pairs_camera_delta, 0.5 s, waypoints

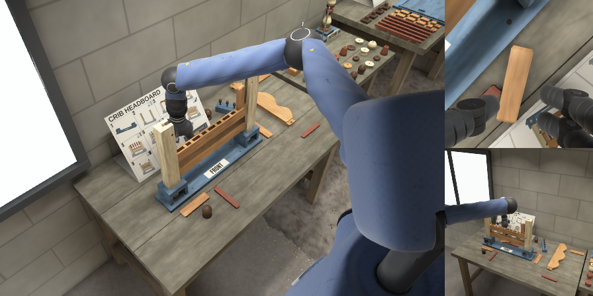R -171 7 1469, -4 65 76, -100 -7 2, 40, tips 0 -32 176, 15 31 178, -15 30 178. Base. Camera 1889, 1 -68 -74

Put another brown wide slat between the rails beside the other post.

position x=+3 y=+39 z=+37 rotation rx=-2.3 ry=+6.4 rz=+6.5 grip=-1 thumb thumb_x=+0 thumb_y=+0 thumb_z=+0 index index_x=+0 index_y=-1 index_z=+0 middle middle_x=+0 middle_y=+0 middle_z=+0
